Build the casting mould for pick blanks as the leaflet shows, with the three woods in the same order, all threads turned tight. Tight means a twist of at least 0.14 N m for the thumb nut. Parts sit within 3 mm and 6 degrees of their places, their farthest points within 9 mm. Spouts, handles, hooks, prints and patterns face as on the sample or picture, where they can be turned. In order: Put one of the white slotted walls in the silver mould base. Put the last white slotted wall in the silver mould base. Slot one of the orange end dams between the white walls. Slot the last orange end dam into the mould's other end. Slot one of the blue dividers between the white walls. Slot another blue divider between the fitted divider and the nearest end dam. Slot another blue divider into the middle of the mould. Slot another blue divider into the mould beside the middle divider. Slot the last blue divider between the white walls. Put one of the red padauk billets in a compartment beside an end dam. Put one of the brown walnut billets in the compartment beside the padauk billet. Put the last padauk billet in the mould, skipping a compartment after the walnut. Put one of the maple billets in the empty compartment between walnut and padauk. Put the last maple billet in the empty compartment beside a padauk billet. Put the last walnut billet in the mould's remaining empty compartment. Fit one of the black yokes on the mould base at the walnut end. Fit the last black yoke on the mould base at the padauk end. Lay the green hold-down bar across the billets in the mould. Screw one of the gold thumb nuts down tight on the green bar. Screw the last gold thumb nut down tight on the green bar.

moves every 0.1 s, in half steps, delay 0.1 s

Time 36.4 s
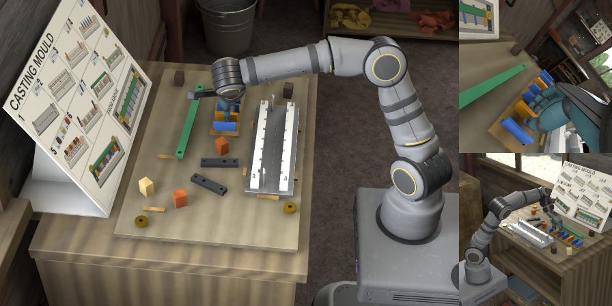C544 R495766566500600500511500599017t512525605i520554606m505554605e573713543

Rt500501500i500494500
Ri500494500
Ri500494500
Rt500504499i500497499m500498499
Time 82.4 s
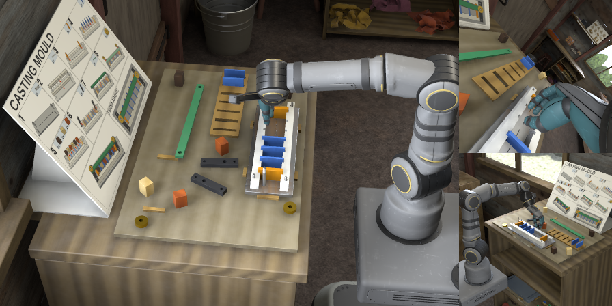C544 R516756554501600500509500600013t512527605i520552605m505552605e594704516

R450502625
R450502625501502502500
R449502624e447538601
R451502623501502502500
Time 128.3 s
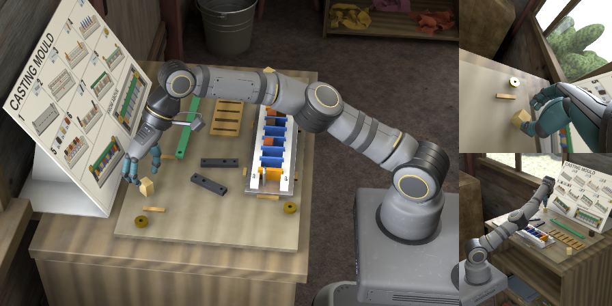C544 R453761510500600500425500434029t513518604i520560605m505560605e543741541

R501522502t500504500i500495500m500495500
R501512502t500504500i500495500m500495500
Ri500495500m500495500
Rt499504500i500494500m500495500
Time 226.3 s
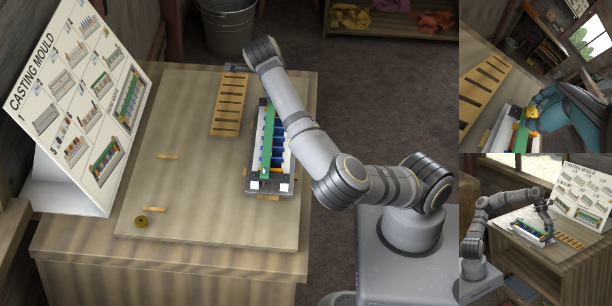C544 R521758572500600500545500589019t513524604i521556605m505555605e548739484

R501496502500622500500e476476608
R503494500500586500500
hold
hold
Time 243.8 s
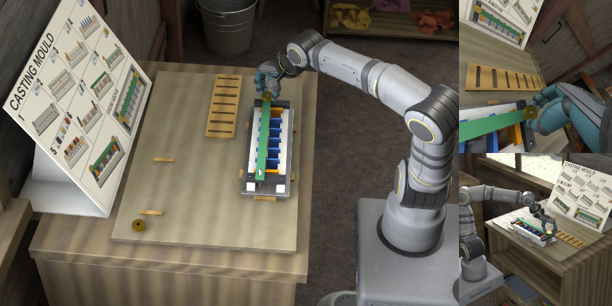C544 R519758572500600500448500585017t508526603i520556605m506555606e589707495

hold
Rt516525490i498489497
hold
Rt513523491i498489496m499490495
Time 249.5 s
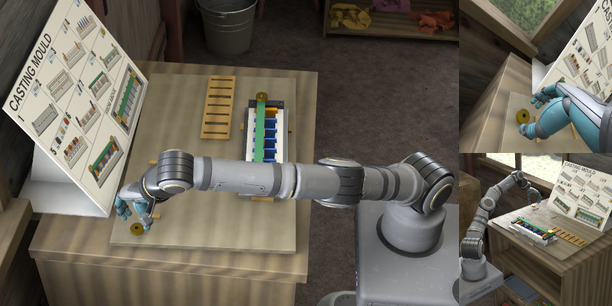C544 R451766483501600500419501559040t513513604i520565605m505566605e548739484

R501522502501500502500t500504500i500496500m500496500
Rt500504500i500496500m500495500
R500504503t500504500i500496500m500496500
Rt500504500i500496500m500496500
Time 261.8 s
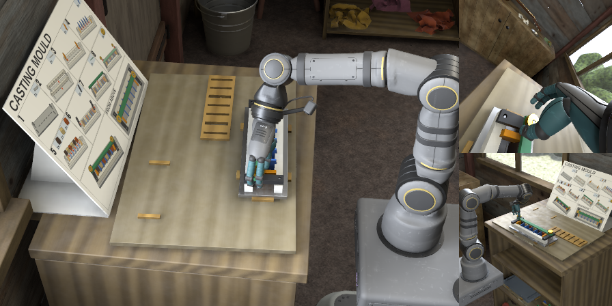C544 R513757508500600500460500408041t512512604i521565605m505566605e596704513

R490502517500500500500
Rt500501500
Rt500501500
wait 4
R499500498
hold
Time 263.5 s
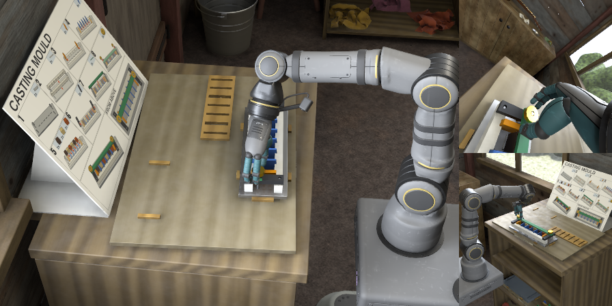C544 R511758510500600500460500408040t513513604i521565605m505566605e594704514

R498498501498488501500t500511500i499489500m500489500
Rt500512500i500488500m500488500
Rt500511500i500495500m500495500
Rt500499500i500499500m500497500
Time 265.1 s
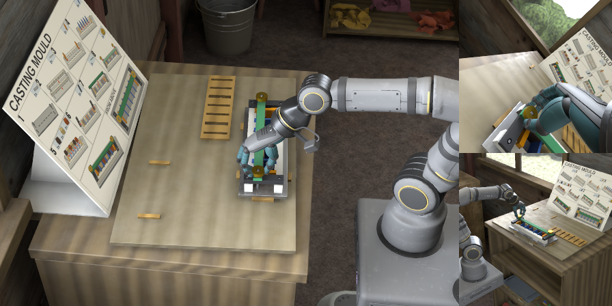C544 R511758511500600500400500498018t511523604i520555605m504553604e614707499

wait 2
Rt504516495i498491497m500494498
Rt504518494i498490497m499493498e501498512
R499498498500506500500t504520493i498489496m499492497
R499498498500540500500e505504486
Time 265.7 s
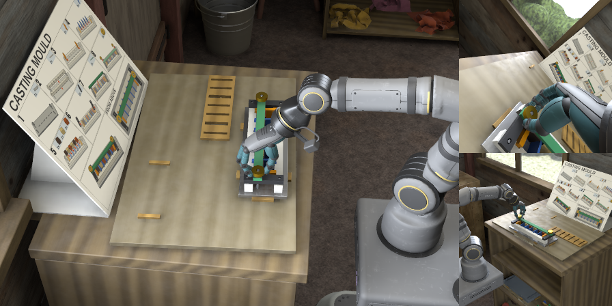C544 R511758511500600500400500499019t512523604i520555605m505554605e614707500

R499498498499582498500
R499500498500616497500e484514439
R497498500502624499500e466510445
R497498500501592502500
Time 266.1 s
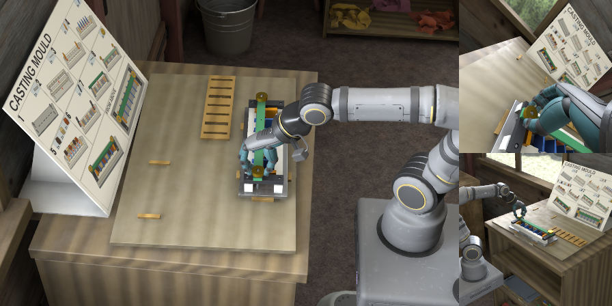C544 R512758511501600499407501537018t512523604i520555605m504554605e614709494

R497498500502548503500
hold
hold
hold
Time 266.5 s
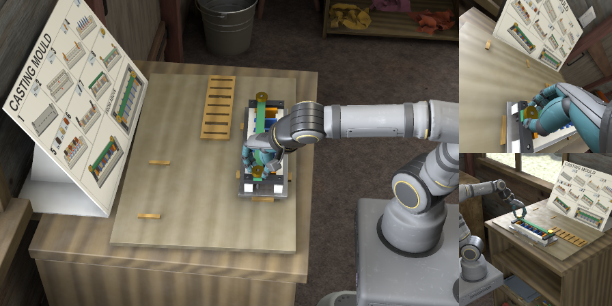C544 R512758510500600500429500571019t512523604i520555605m504554605e610710489

R497498500499544498500
R497498500499590498500
R497496500500622500500e406512455
R498496501501622502500
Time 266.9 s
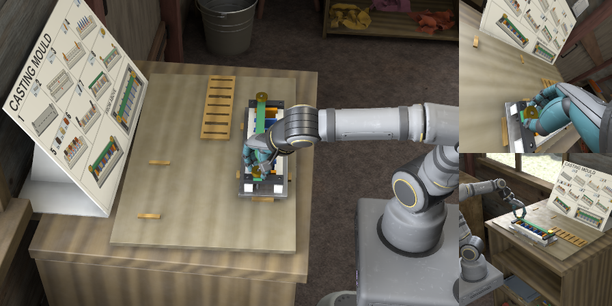C544 R512758510501600500447501585018t511523604i520555605m504554605e606710487

R498498501501586502500
R498498501500544500500
R498498501
Rt508519494
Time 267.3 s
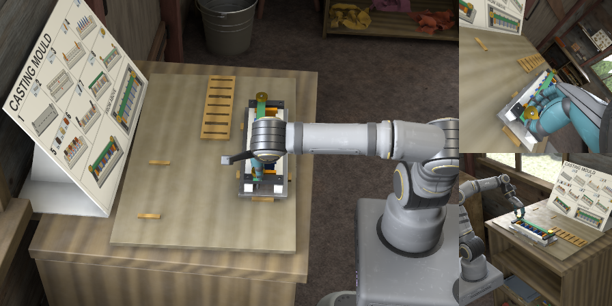C544 R511758510500600500500500600018t510524604i520555605m504554605e593713480

hold
Rt506514496i499491498m500493498
R498498501500496500500t502505499i499497499m500498499
R498498501500490500500t499500500i500501500m500501500
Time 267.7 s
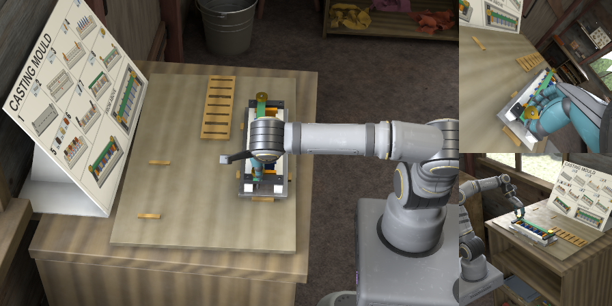C544 R511758510500600500501500600019t511523604i520555605m504554605e592713480

Rt500499500i500501500m500501500
Rt500498500i500502500m500502500
Rt500498500i500502500m500502500
R498500501499494498500t501494500i500505500m500506500
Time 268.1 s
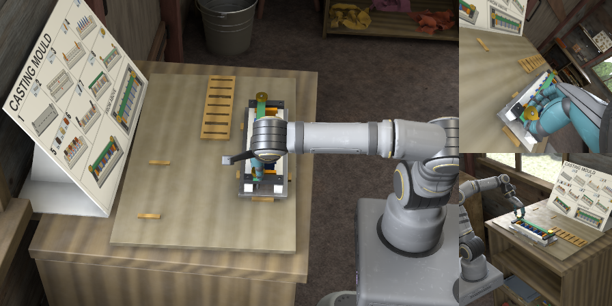C544 R511758510500600500497500600023t510521604i520557605m504557605e593712481

R500498503499466498500t502494500i500505500m500506500
R500498503500434500500m501505500
R500500503500410500500t502498500i500502500m501502500
R500502503500402500500
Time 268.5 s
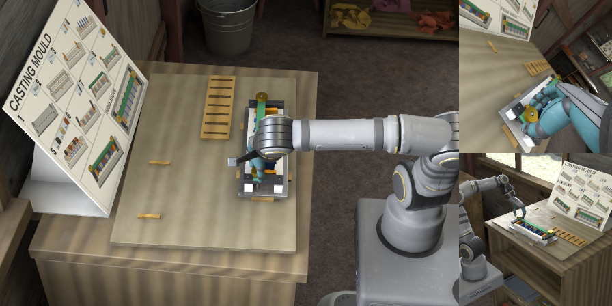C544 R511757510500600500479500598034t511516604i520562605m505563605e598711484

R498502501500400500500
R498500501500406500500
R498498501500436500500
R500498503500468500500
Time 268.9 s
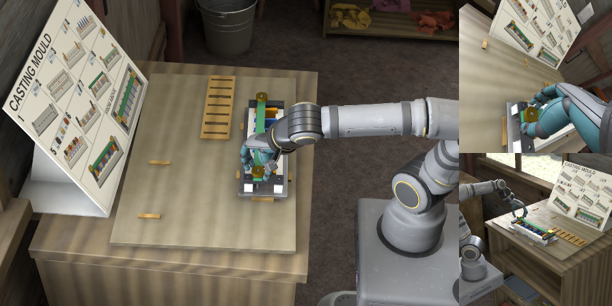C544 R511758510500600500427500569035t512515604i520563605m505563605e610709492

hold
hold
hold
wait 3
R500502500500494500500t500505501i500494500m500494500
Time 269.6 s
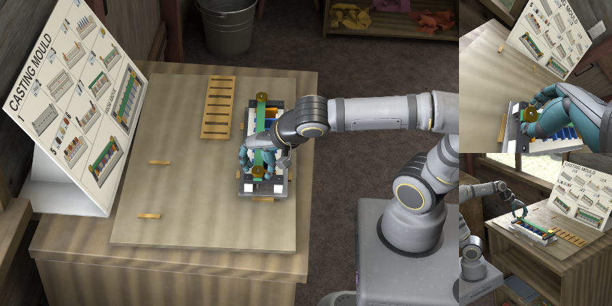C544 R511757510500600500418500558035t512515604i520563605m505563605e613708494

R500502500500490500500t500511501i500489500m500489500
R501502502500490500500t500512500i500489500m500489500
R500500503t501507498i499497499m500497498
Rt501514495i498495497m499493496
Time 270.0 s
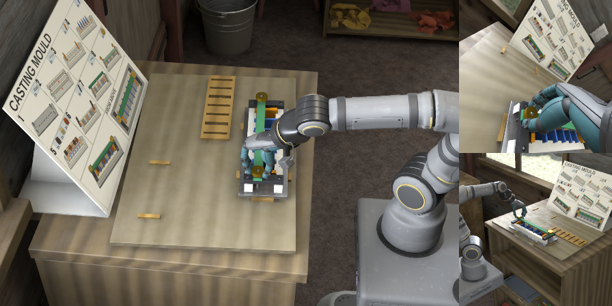C544 R511758510500600500416500554022t513522605i521555606m506557606e613708495

R501500502500508500500t502523491i498490496m499488494
R500498503500544500500t502524491i498488496e480506470
R498498501500588500500t501516495i499491498m500492497
R498498501500618500500t502515496m500493498
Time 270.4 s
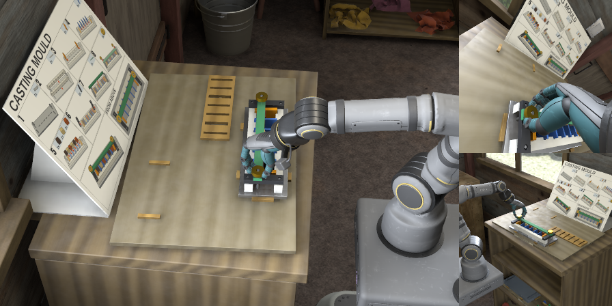C544 R512758510500600500424500565019t512524604i520556605m505555604e613709493

R498498501500620500500t504515495m500494498e412506463
R500498503500586500500i498492498
Rt508516494m500493497
Rt509519494i498491497m499491497
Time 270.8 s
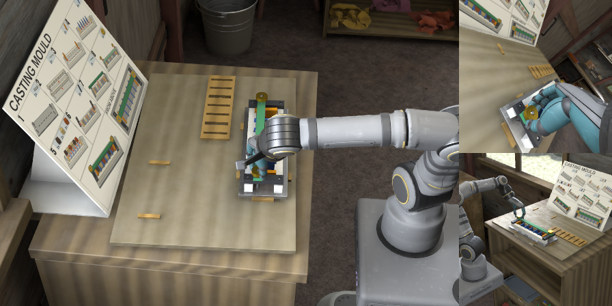C544 R512758510500600500477500597018t508524603i520555605m505556605e599710486

Rt510521492i498489496m499490496
Rt510522492
Rt510523491
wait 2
R498496504t511522491i497488496
hold
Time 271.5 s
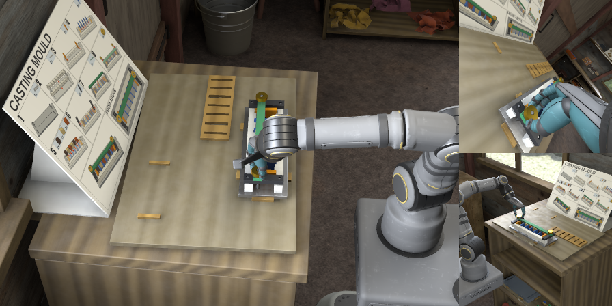C544 R512758510500600500479500598018t508525603i521555605m505555604e598710486

hold
R500498503500526500500t512523491
R500498503500544500500
R498498504500542500500
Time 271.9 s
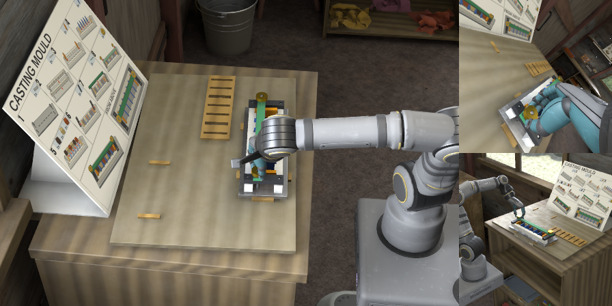C544 R512758510500600500486500599018t509524603i520555605m505555604e597710485

hold
hold
hold
R500496503498524501500
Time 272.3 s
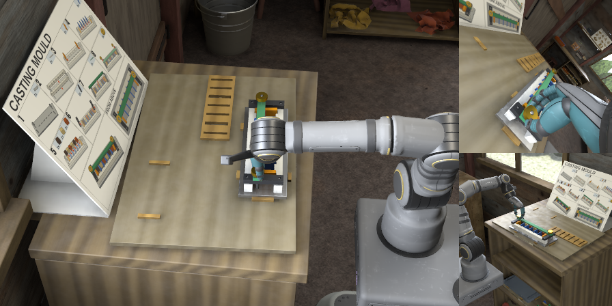C544 R512758510500600500500500600018t509524604i520555605m505555604e593712483

R500496503500542500500
R498498501500538500500t513524491
R497498502500522500500
hold
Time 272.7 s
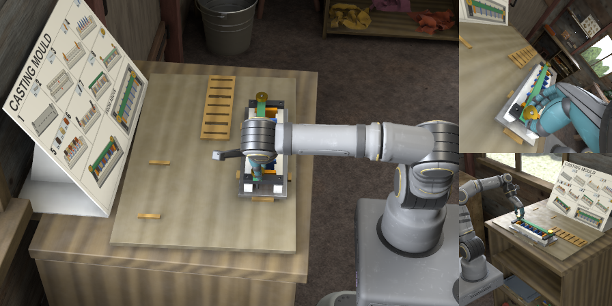C544 R512758510500600500517500598018t509524604i520555605m505555604e588714480

hold
hold
R500498503500522500500
R500498503500540500500t515524490
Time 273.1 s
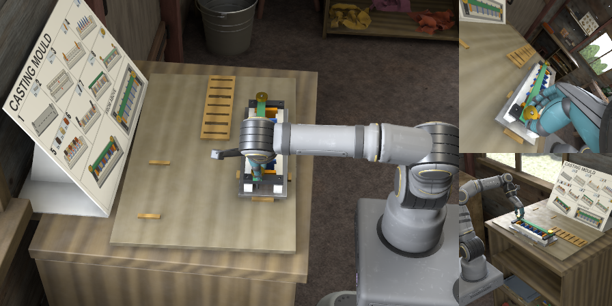C544 R512758510500600500520500598018t509524604i520555605m505555604e587714480

R498498504500538500500
Ri498486495m500494498
Rt508523491i498483494m500494498
R498498504t497515494i500492498m500495499
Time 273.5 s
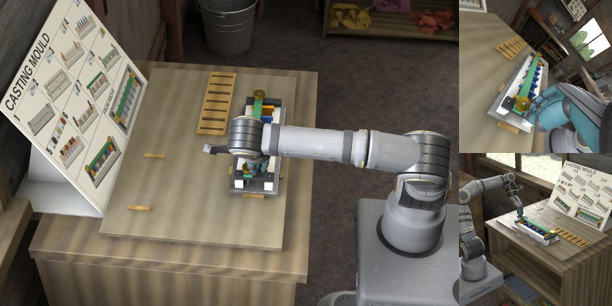C544 R512758510500600500537500593000t519537600i518546602m505547601e582717477

hold
Rt497510496m500498500
Rt498500500i500499500m500506502
R498498504t497481505i501513502m501519505
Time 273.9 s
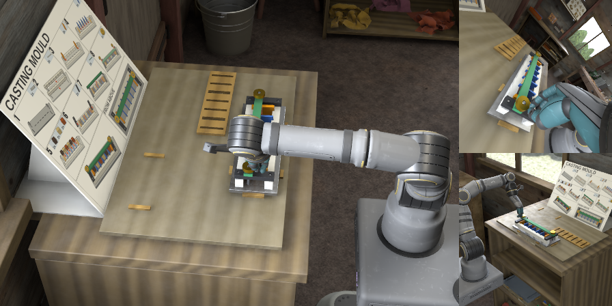C544 R512757510500600500538500593000t517541599i519548604m505542600e582717477

Rt496469505i501519502m501525504
Rt497471504i501521502m501522503
Ri500515500
R500496500i500507500m500505500
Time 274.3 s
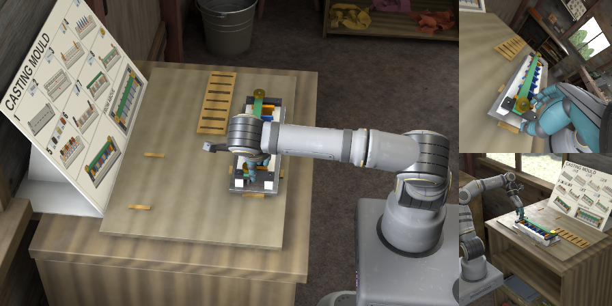C544 R511757511500600500538500593042t513513605i520567606m506568605e582717478

R500478500i500502500
R501456502
R507430502500490500500
R514416502500476500500
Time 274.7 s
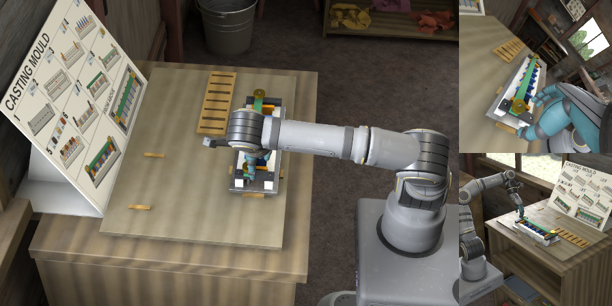C544 R512752510500600500537500593050t512508605i520571606m506570605e582717478

R522416499500464500500e545468536
R524426499500460500500
R524436499499458498500
R523444500499458498500
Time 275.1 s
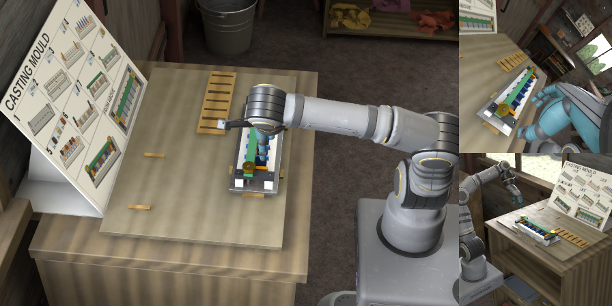C544 R515738510499600500517500599050t512508605i520571606m506570605e589712484

R518454501499466498500
R514468502500476500500
R508482501500486500500
hold
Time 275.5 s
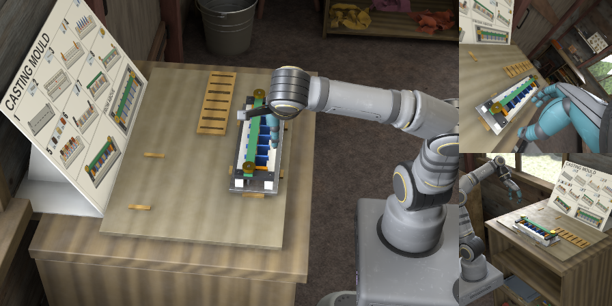C544 R519730510500600500497500600050t512508605i520571606m506570605e596709488

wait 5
R498500501
hold
hold
R497502502500492500500t500504500i500497500m500496500
R497504502500482500500
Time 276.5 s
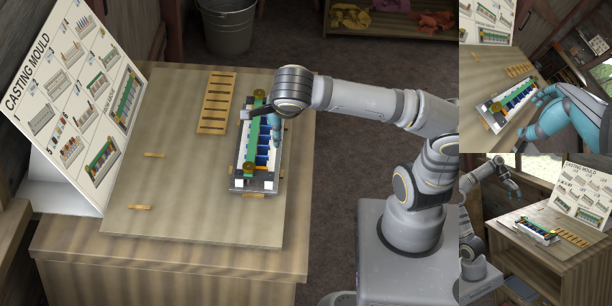C544 R519730510500600500495500600050t512508605i520571606m506570605e597709489

R494508502500470500500i500497500
R494510502500462500500t500504500m500498500
R492510503500456500500t501512498i500495499m500494499
R494510505500454500500t500503500i500498500m500498500
